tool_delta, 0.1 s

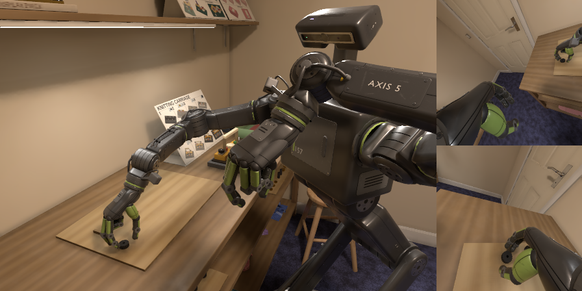R -266 537 659, 12 98 -16, -81 0 -58, 37, tips 15 21 124, 24 73 125, 6 73 125, -10 41 66, -22 39 60. L 53 270 446, 1 100 1, 92 -1 39, 31, tips 15 -23 124, 24 -69 125, 6 -70 125, -10 -40 66, -21 -39 60. Base. Camera 574, -1 37 93, 100 1 0

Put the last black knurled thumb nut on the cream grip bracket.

R500500500500500500489t500506500i500495500m500495500r500500500l500500499 L500500500500500500501t500500500m500500499r500500500l500500500 B500500500
